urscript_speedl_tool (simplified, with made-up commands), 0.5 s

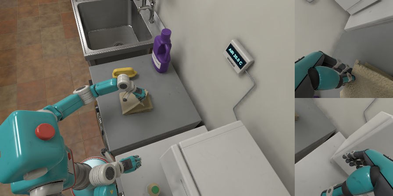R -15 680 93, 2 99 15, 94 -7 34, 61, tips 10 -5 82, 14 67 83, 2 67 83, -8 67 81, -18 65 70. L 29 793 426, 10 99 -4, -99 11 10, 0, tips 10 -25 83, 15 -34 83, 4 -33 84, -9 -28 80, -17 -30 72. Camera 906, 7 87 48, 100 -8 0

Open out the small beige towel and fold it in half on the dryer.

right: speedl(in_tool([0.064, 0.019, 0.079, 0.07, 0.55, -0.03]), a=5)
right: rq_move(8)
right: set_thumb([0.000, 0.000, 0.000])
right: set_index([0.000, 0.000, 0.000])
right: set_middle([0.000, 0.000, 0.000])
right: set_ring([0.000, 0.000, 0.000])
right: set_little([0.000, 0.000, 0.000])
left: speedl(in_tool([0.053, 0.029, -0.208, 0.45, 0.15, 0.37]), a=5)
left: rq_move(255)
left: set_thumb([0.000, 0.000, 0.000])
left: set_index([0.000, 0.000, 0.000])
left: set_middle([0.000, 0.000, 0.000])
left: set_ring([0.000, 0.000, 0.000])
left: set_little([0.000, 0.000, 0.000])
